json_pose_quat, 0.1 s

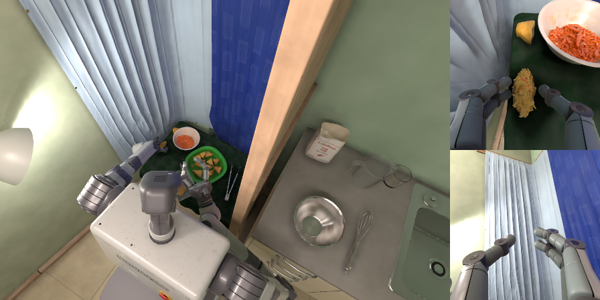R 375 123 598, 51 70 51, 82 -56 -6, 30, tips 0 -24 146, 12 23 147, -12 23 147. L 592 529 26, 64 -3 -77, -5 -100 0, 44, tips 0 31 145, 12 -30 147, -12 -30 147. Camera 3 -191 1605, 43 20 -88, 50 -87 5
{"right": {"position": [0.375, 0.123, 0.598], "rotation": [0.417, -0.451, -0.210, -0.761], "gripper": 0.030, "thumb": [0.000, -0.024, 0.146], "index": [0.012, 0.023, 0.147], "middle": [-0.012, 0.023, 0.147]}, "left": {"position": [0.592, 0.529, 0.026], "rotation": [0.009, 0.939, -0.021, 0.343], "gripper": 0.044, "thumb": [0.000, 0.031, 0.145], "index": [0.012, -0.030, 0.147], "middle": [-0.012, -0.030, 0.147]}}

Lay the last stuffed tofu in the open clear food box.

{"left": {"gripper": 0.043, "thumb": [0.000, 0.030, 0.145], "index": [0.012, -0.028, 0.147], "middle": [-0.012, -0.028, 0.147]}}
